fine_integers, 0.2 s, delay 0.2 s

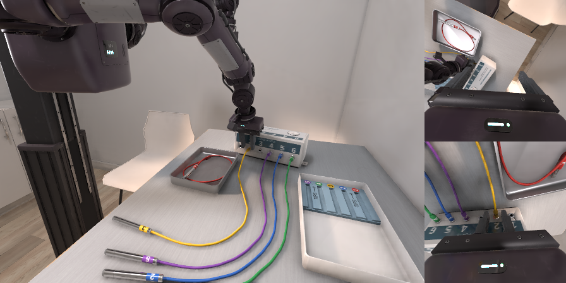R 542 105 63, 16 30 -94, -88 48 0, 27. L 450 245 344, 0 0 -100, 0 100 0, 110. Camera 436 -639 366, -4 93 -36, 100 4 1
54176,10542,6301,-14471,24326,2577,2692,45018,24516,34431,-2,-31398,16,11000

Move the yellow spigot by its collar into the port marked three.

54441,11197,4246,-14470,24317,2577,2691,45036,24523,34425,6,-31393,25,11000
